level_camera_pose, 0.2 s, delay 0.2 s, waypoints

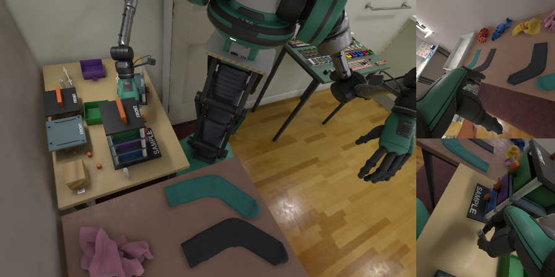R -179 713 644, 6 99 14, 21 13 -97, 3, tips 16 34 124, 16 59 125, 7 45 64, -10 43 57, -22 42 52. L 503 424 299, 0 100 -1, 32 1 95, 96, tips 15 12 123, 21 -106 124, 4 -106 126, -13 -107 122, -28 -104 102. Base. Camera 1599, 15 80 58, 98 -18 0
R455678411506599514521513403003t500500500i500500500m500500500r500500500l500500500 L626606325500600499532501595096t500500500i500500500m500500500r500500500l500500500 B500500500

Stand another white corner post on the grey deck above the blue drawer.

R455678411521596518527512404001t500506498i501494498 L626606325500600500532500595096
